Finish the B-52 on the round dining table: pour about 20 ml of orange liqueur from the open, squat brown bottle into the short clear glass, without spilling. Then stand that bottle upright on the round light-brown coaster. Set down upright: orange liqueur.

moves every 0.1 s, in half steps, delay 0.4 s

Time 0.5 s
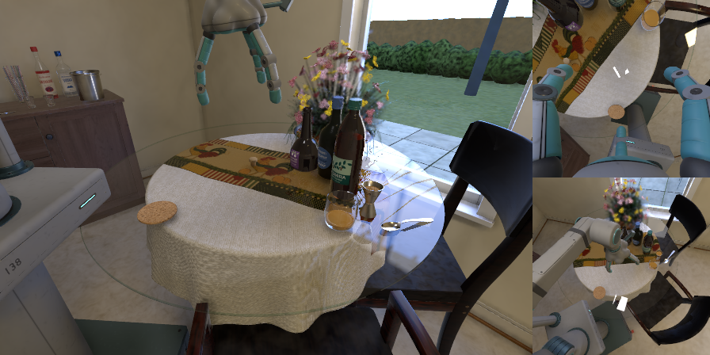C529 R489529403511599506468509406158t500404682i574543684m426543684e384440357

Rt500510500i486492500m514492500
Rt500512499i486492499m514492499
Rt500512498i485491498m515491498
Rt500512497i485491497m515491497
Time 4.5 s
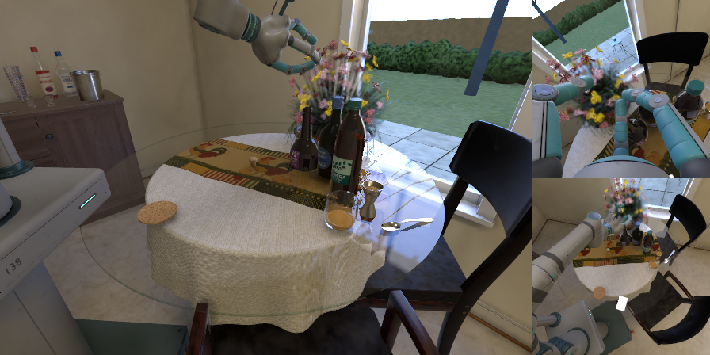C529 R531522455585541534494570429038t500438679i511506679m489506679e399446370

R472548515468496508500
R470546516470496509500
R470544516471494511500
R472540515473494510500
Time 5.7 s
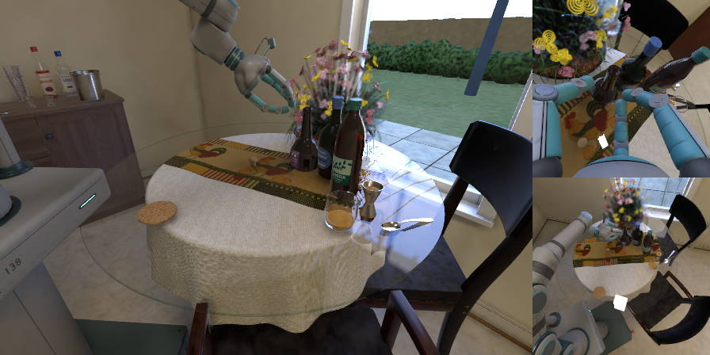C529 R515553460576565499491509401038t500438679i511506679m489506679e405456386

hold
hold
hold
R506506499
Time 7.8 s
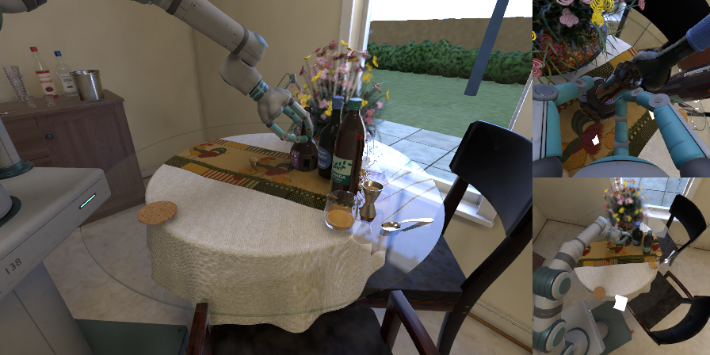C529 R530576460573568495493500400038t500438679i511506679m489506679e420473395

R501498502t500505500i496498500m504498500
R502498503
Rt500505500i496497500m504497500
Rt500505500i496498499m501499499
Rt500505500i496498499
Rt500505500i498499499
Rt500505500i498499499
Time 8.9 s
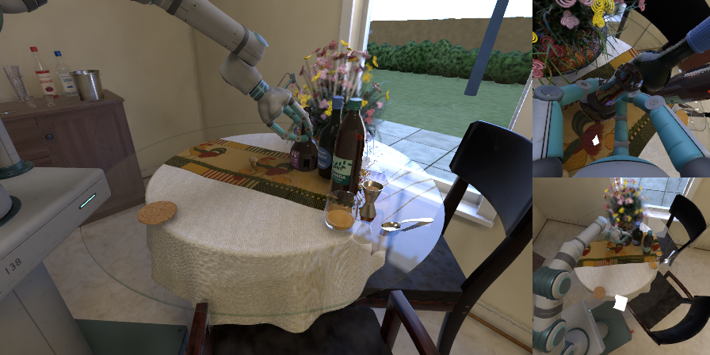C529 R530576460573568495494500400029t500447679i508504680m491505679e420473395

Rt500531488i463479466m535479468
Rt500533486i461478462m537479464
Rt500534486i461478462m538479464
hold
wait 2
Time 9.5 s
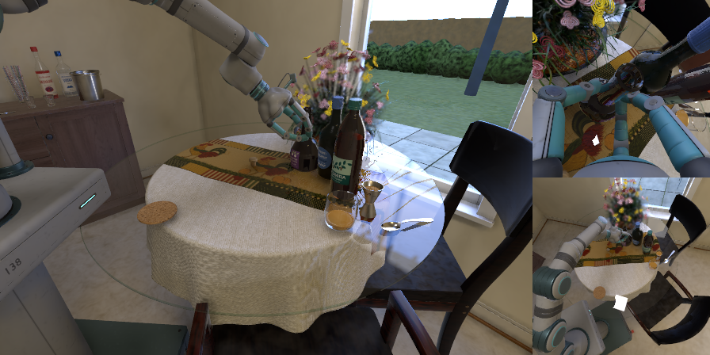C529 R530576460573568495493500400022t500452679i506503679m493504678e420473395

hold
hold
hold
hold
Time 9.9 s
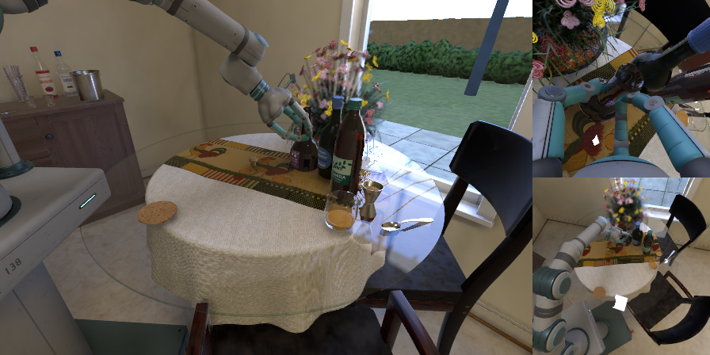C529 R530576461573568495493500400022t500453678i506503679m493504678e420473395

hold
hold
R497496499
R497492502
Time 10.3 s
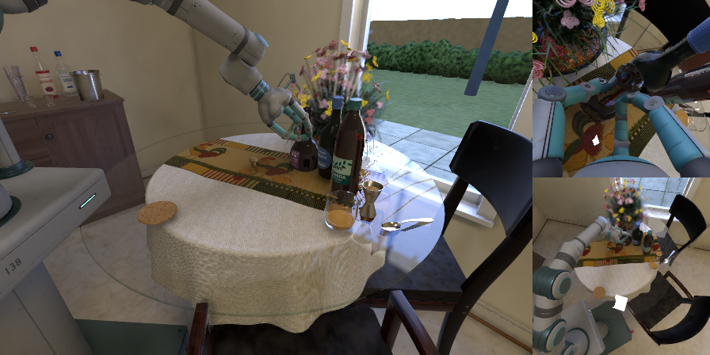C529 R530576461573568495493500400022t500453678i506503679m493504678e420473395

R496482505
R492468510
R490456513
R488452515
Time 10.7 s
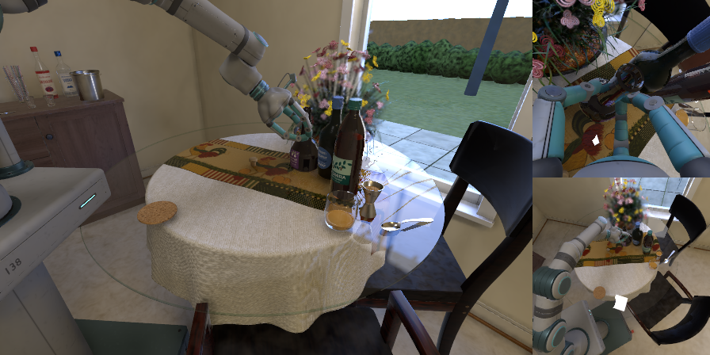C529 R530576460573568495493500400021t500453678i506503679m493504678e420473395

R489460509
hold
R498488501
hold
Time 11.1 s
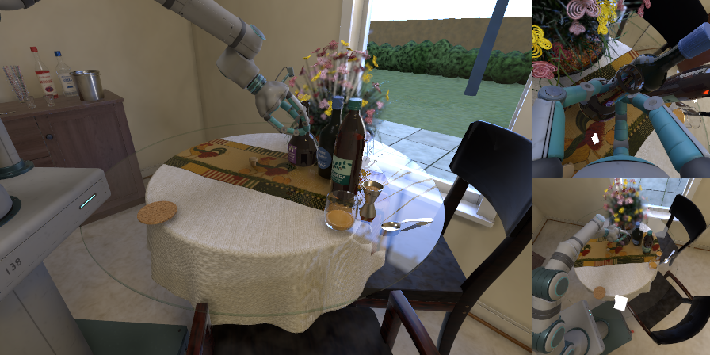C529 R528571462573568495494500400021t500453678i505503679m493504678e418471395

hold
hold
hold
R500492500
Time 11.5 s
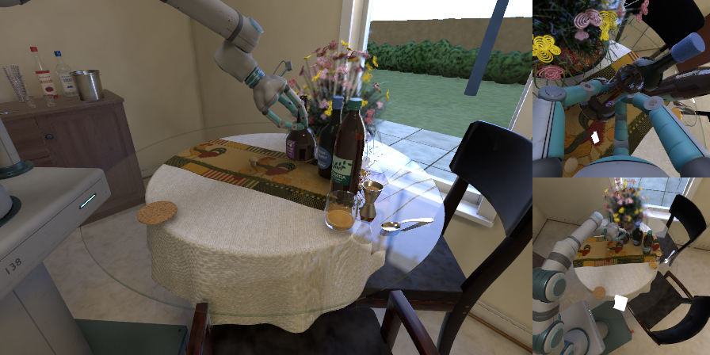C529 R527568463573569495494499400021t500453678i505503679m493504678e417469394

hold
R500492500
hold
hold
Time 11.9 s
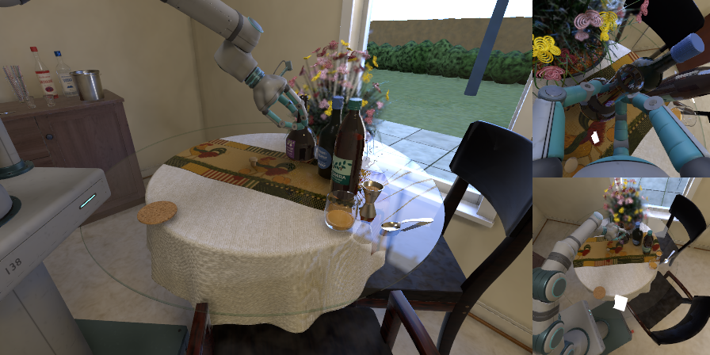C529 R527567463573569495494499400021t500453678i505503679m493504678e417469394

R489492493
R475492482
R459490464497500499500
R448490445491500501500
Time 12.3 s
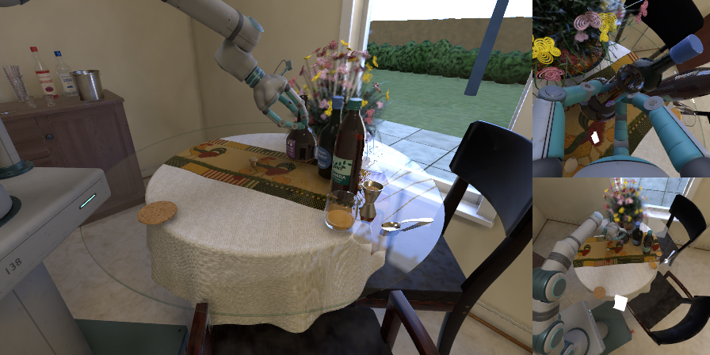C529 R527567463573568495494499400021t500453678i505503679m493504678e417469394

R446490428482502502500
R451490417476502503500
R460492412470502504500
R469492411467504504500
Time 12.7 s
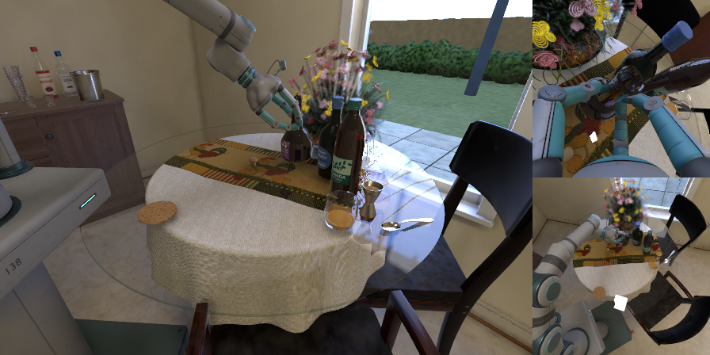C529 R521566457573568494494497400021t500453678i505503679m493504678e413465392

R478494415464504503500
R487494419463504504500
R494494422463504504500
R497496422463504504500
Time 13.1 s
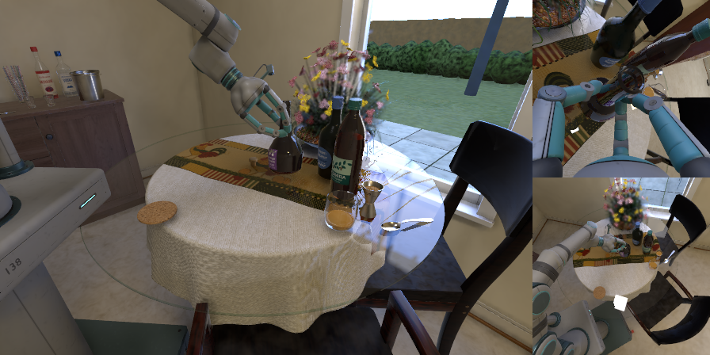C529 R511565438571567480493478403021t500453678i505503679m492504678e407457386

R500498427463504504500
R504500430463502504500
R509500431463502504500
R512500432464504503500
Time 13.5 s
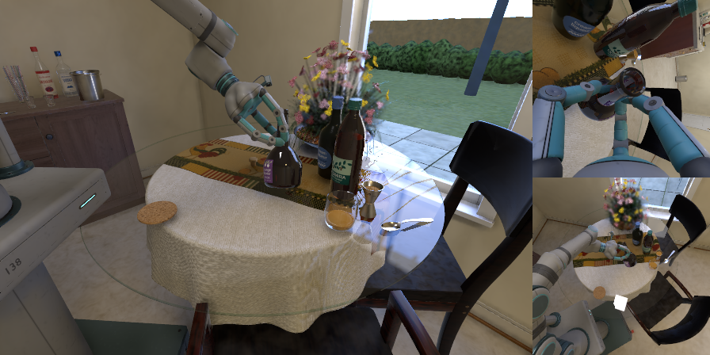C529 R509564420569561461493453412021t500452678i505503679m492503678e406456384

R516502434464504503500
R520502436463502504500
R524504436462502502500
R528506436462502502500
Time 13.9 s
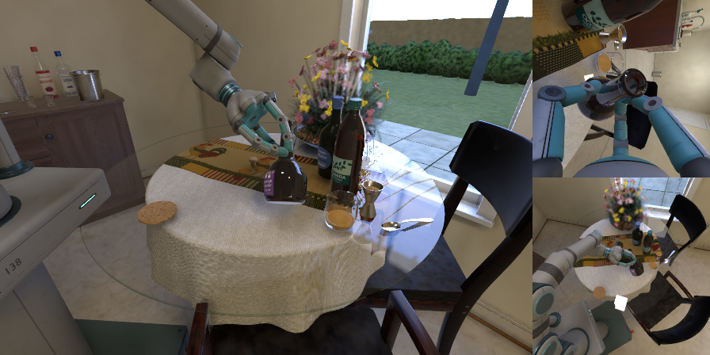C529 R511564403567551445493431428021t500452678i504503679m492503679e409458384

R534512437461502505500
R541514437463502504500
R550522436464500503500
R558528438467500504500
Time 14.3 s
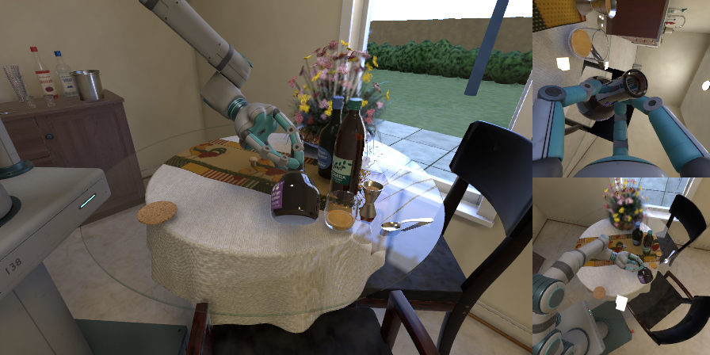C529 R517566386564534431495412452021t500452678i504503679m491503679e417465386

R554530450473500502500
R545524466479498501500
R531516481
R518510491493498500500
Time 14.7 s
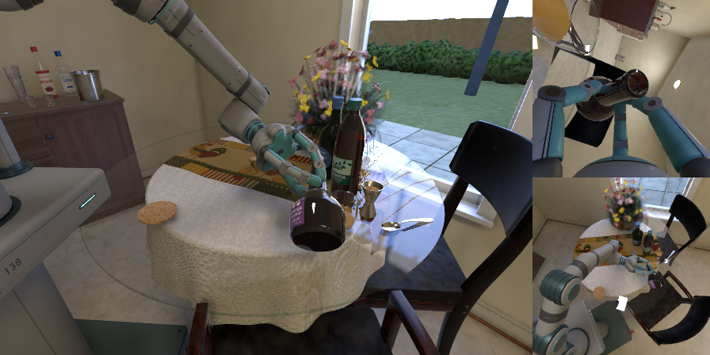C529 R526570373562520424497404472021t500452678i504503678m491503679e425474387

R509502499
Rm539480463
R500496500494500501500
hold
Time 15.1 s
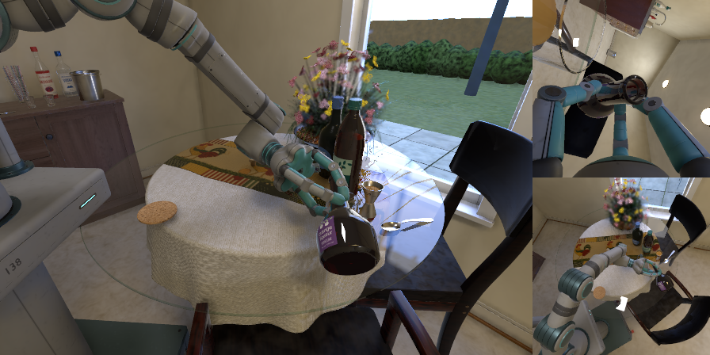C529 R535575366563512423498402483022t500452678i504503678m491503679e434484386

hold
R498494501493500500500
hold
R500496500
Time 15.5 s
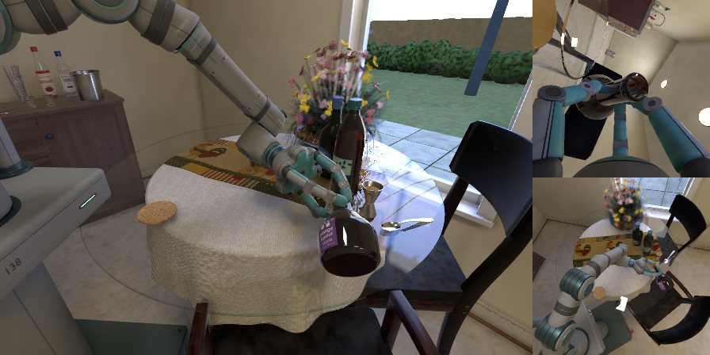C529 R536576366563511423498401484022t500452678i504503678m491503679e435485387

hold
hold
R506510501
R510522501494500501500
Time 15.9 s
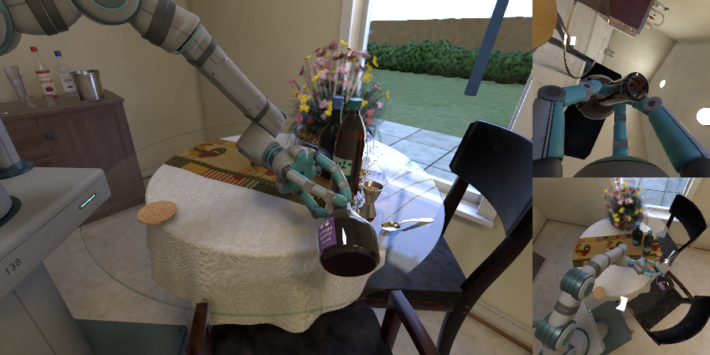C529 R536575366563510423498401485022t500452678i504503678m491502679e435486387

R507518500
hold
R500494500
hold
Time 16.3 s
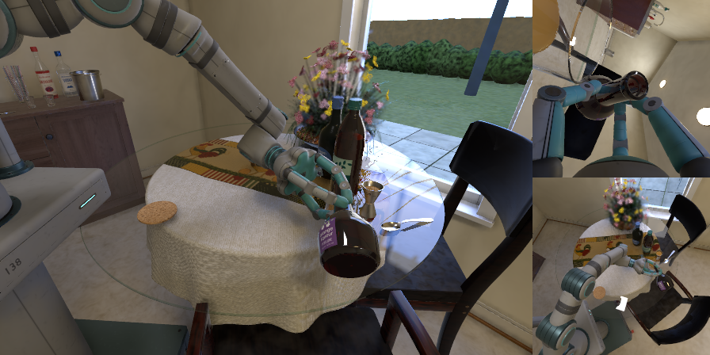C529 R537578367563510423498401485022t500452678i504503678m491502679e435487387

hold
hold
hold
R499498498
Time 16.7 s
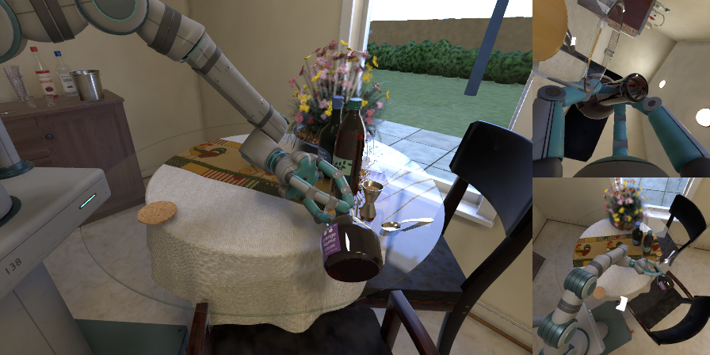C529 R538579366563510423499401486022t500452678i503503678m491502679e437490387

hold
hold
hold
hold
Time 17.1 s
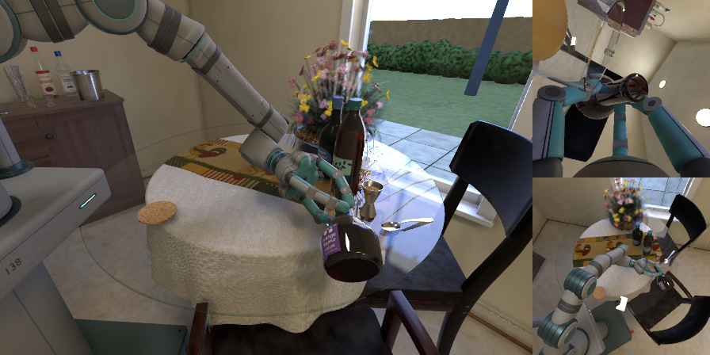C529 R538579366563510423499401486022t500452678i503503678m491502679e437490387

hold
hold
hold
hold
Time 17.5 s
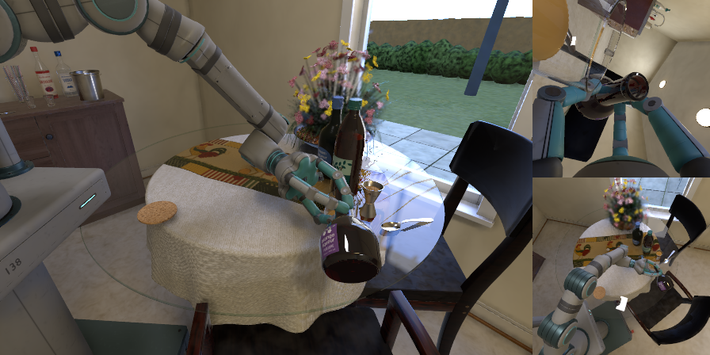C529 R538579366563510423499401486022t500452678i503503678m491502679e437490387

hold
R501498502491500501500
R502500503488500500500
hold
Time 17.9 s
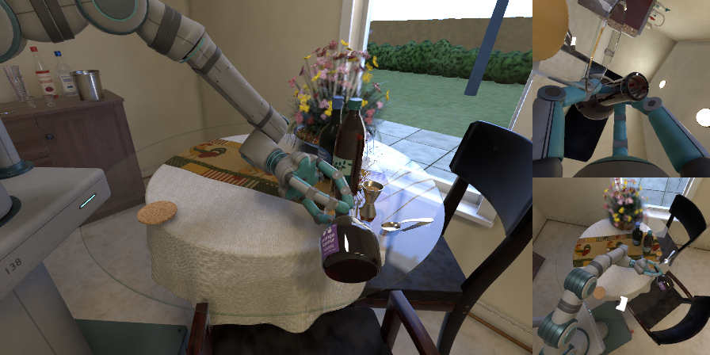C529 R538579366563510423499401486022t500452678i503503678m491502679e437490387

hold
R500498500
hold
hold
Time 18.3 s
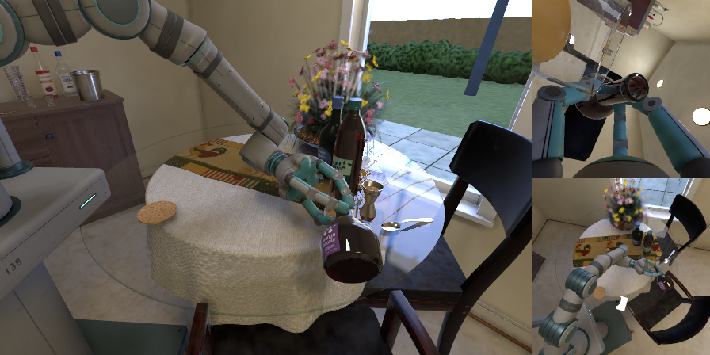C529 R538580367563508422499401489022t500452678i503503678m491502679e437492388

hold
hold
hold
hold
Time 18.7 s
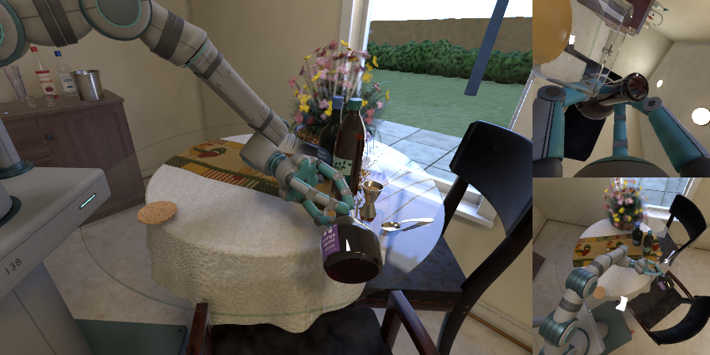C529 R538580367563508422499401489022t500452678i503503678m491502679e437492388

hold
hold
hold
hold
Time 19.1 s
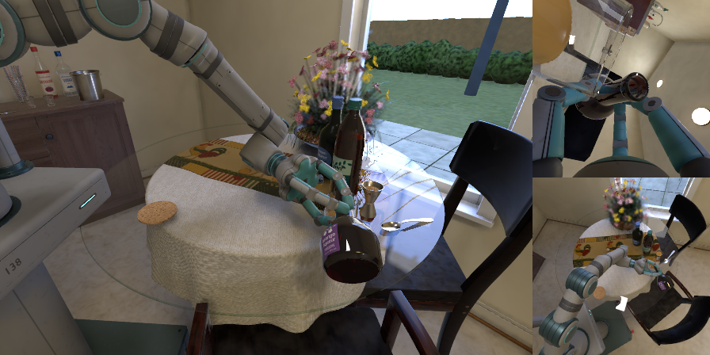C529 R538580367563508422499401489022t500452678i503503678m491502679e437492388

R500492500491500501500
R500490500487500501500
hold
hold
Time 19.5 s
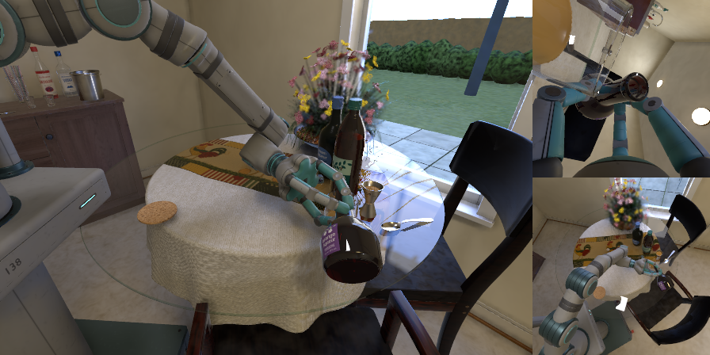C529 R538580367563508422499401489022t500452678i503503678m491502679e437492388

hold
hold
hold
hold
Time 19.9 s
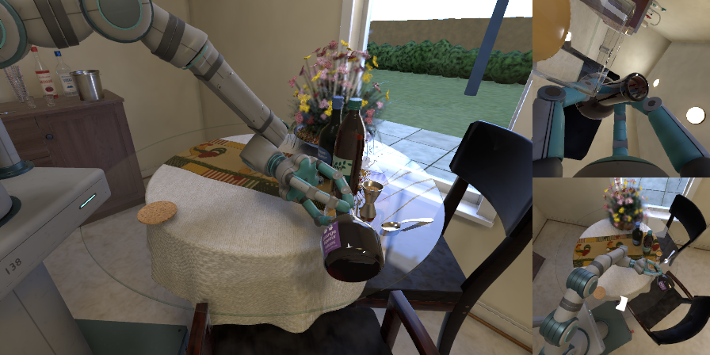C529 R538579367563505422499400493022t500452678i503503678m491502679e437493389

hold
hold
hold
R500494500491500501500
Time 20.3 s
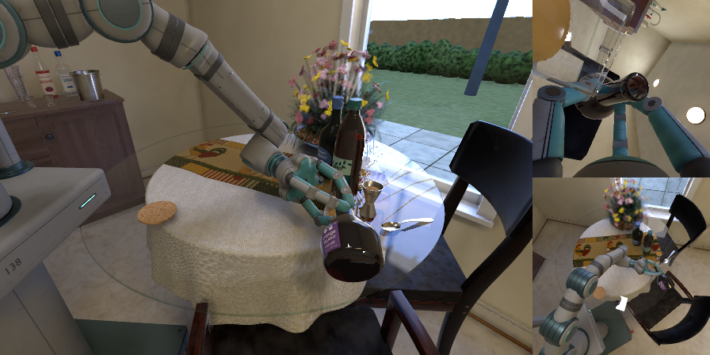C529 R538579367563505422499400493022t500452678i503503678m491502679e437493389

R501492502489500502500
R501494502491500501500
R500494500
hold
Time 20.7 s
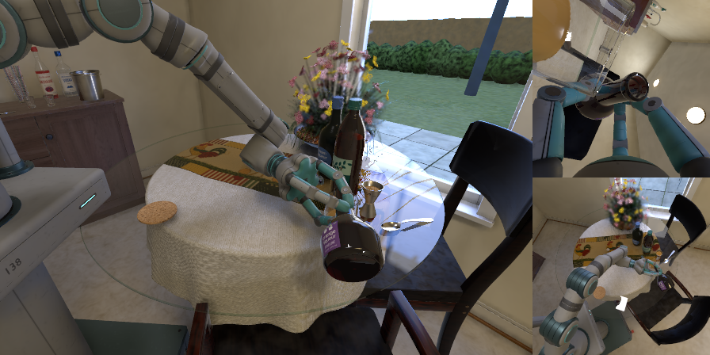C529 R538579367563505422499400493022t500452678i503503678m491502679e437493389

hold
hold
hold
hold
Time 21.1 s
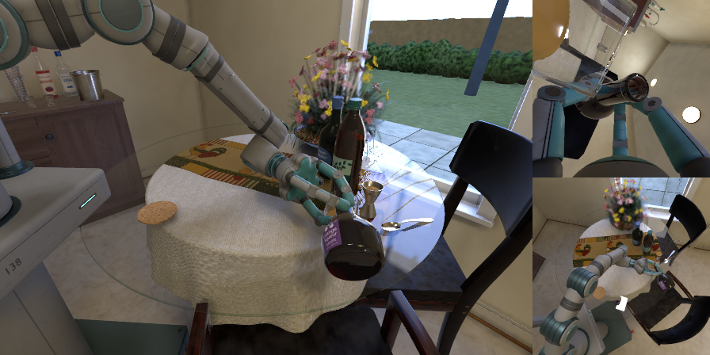C529 R538579367563503422500400496022t500452678i503503678m491502679e438493389

hold
hold
hold
hold
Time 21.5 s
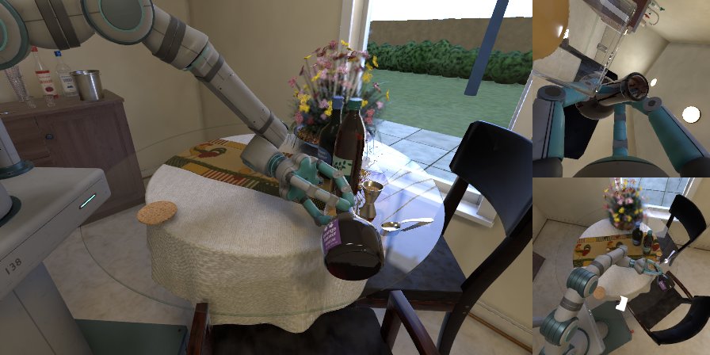C529 R538579367563503422500400496022t500452678i503503678m491502679e438493389

R498494501491500501500
R498492501487500501500
hold
hold
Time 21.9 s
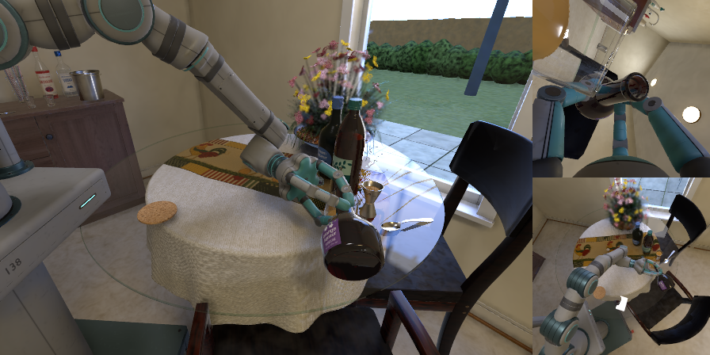C529 R538579367563503422500400496022t500452678i503503678m491502679e438493389

hold
hold
hold
hold
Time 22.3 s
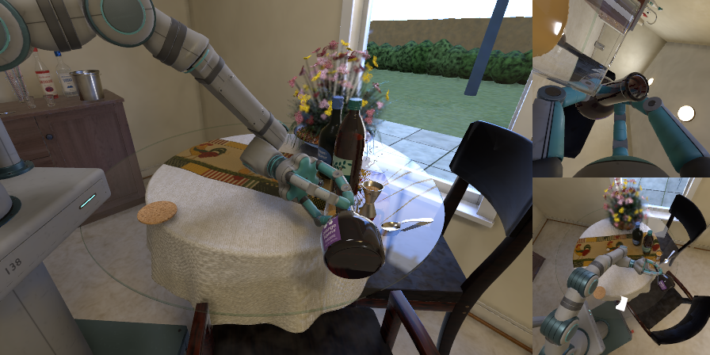C529 R538578367563500422500400500022t500452678i503503678m491502679e438494389

hold
hold
R500494500491500501500
R500492500488500500500
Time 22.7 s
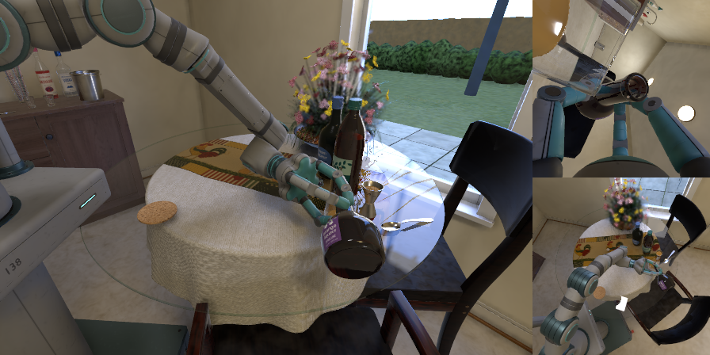C529 R538578367563500422500400500022t500452678i503503678m491502679e438494389

hold
hold
hold
R500494500494500501500
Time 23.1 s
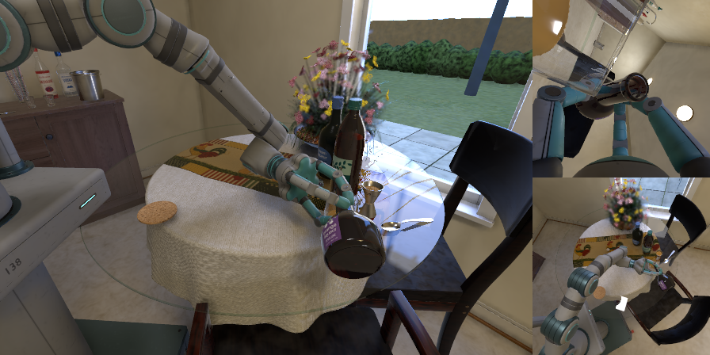C529 R538578367563499422500400502022t500452678i503503678m491502679e438495389

hold
R500496500
hold
hold
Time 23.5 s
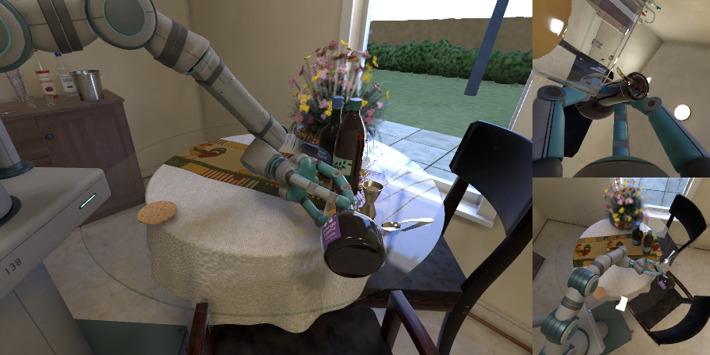C529 R538577367562498422500400503022t500452678i503503678m491502679e438495390

hold
hold
hold
hold
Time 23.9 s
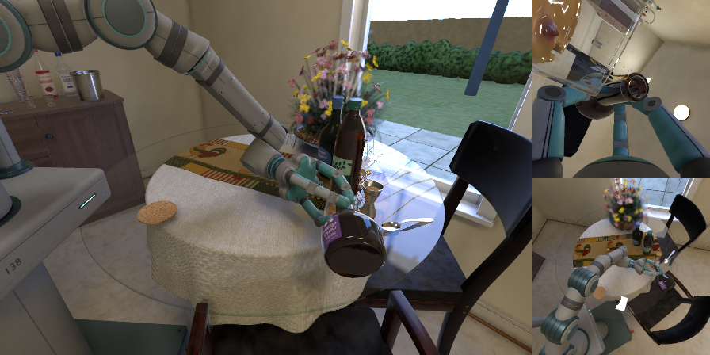C529 R538577367562498422501400503022t500452678i503503678m491502679e438495390

hold
hold
hold
hold
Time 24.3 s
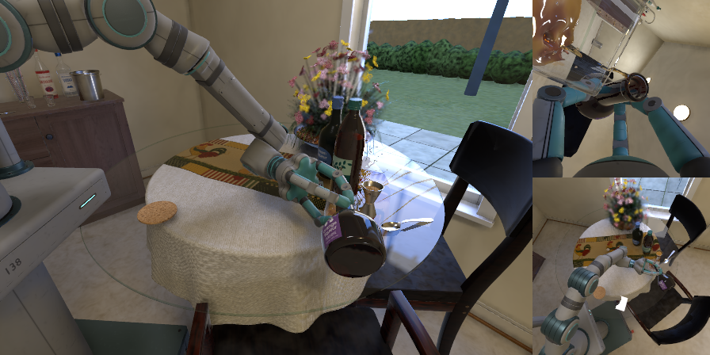C529 R538577367562498422501400503022t500452678i503503678m491502679e438495390

hold
hold
hold
hold
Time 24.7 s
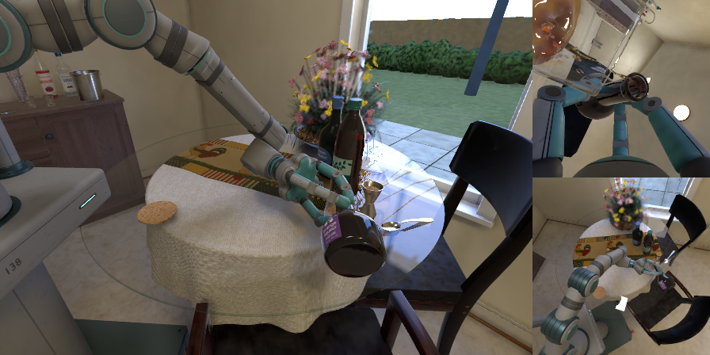C529 R538577367562498422501400503022t500452678i503503678m491502679e438495390

hold
hold
hold
hold
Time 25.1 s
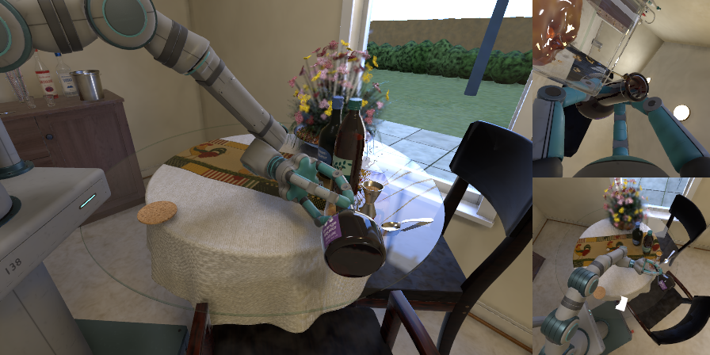C529 R538577367562498422501400503022t500452678i503503678m491502679e438495390

hold
hold
hold
hold
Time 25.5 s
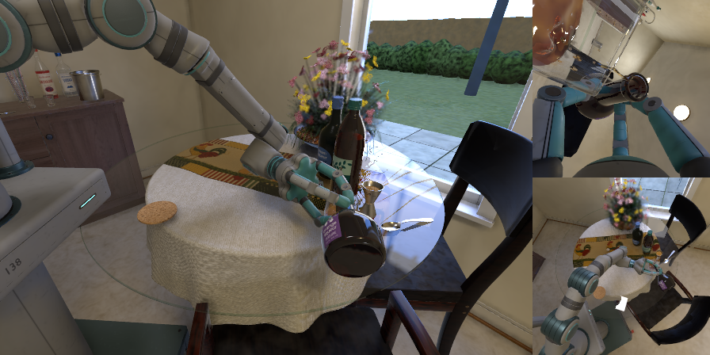C529 R538577367562498422501400503022t500452678i503503678m491502679e438495390

hold
hold
hold
hold
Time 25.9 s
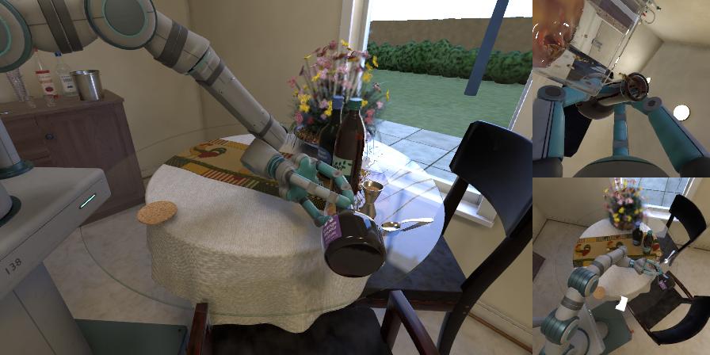C529 R538577367562498422501400503022t500452678i503503678m491502679e438495390

hold
hold
hold
hold
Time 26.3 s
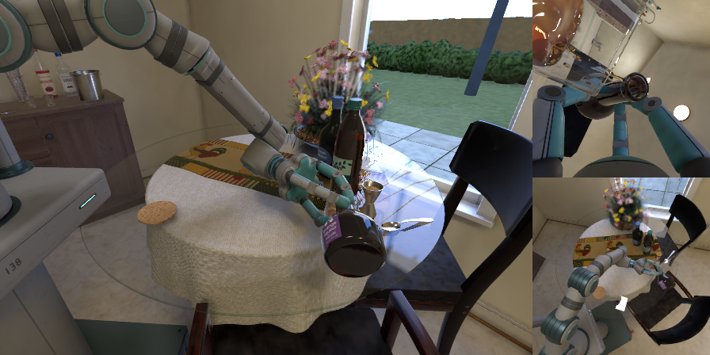C529 R538577367562498422501400503022t500452678i503503678m491502679e438495390

hold
R500500500503500498500
R499504498511500498500
R498506497513500499500
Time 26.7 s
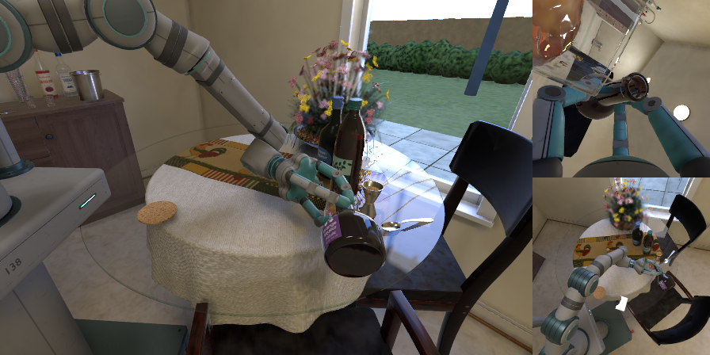C529 R538577367562498422501400503022t500452678i503503678m491502679e438495390

R499506498513500499500
R499502498
hold
hold
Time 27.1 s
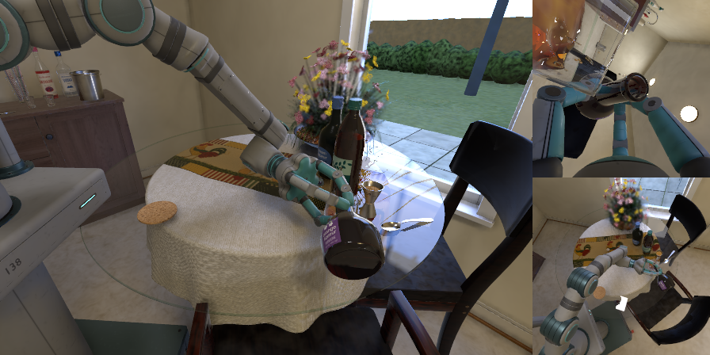C529 R538579367563503422500400496022t500452678i503503678m491502679e438494389

hold
hold
hold
R500496500497500499500
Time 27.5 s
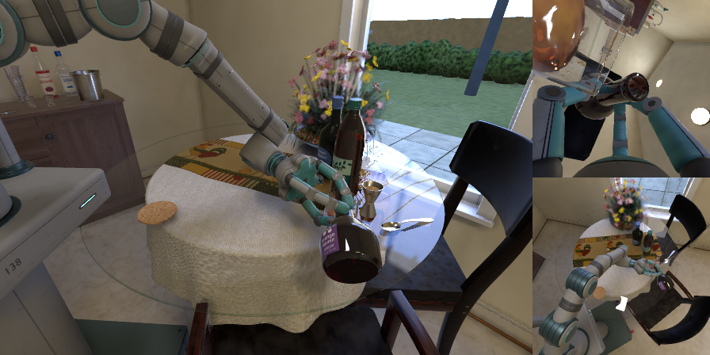C529 R538580367562507422499401490022t500452678i503503678m491502679e437492388

hold
R500494500493500500500
R501492502487500501500
R501490502485500502500
